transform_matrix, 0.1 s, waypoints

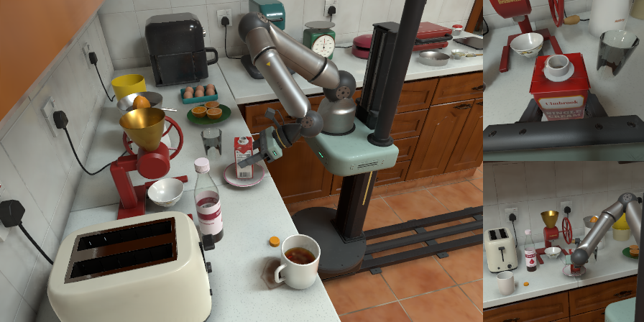R 456 213 78, 84 -21 -50, -24 -97 0, 54. Camera 610 974 635, -15 -79 -59, -97 22 -5
matrix: 0.484 -0.237 0.843 0.456 -0.116 -0.972 -0.206 0.213 0.867 0.002 -0.498 0.078; gripper: 0.054

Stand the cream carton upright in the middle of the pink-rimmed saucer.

matrix: 0.484 -0.237 0.843 0.455 -0.115 -0.972 -0.207 0.212 0.868 0.003 -0.497 0.072; gripper: 0.052
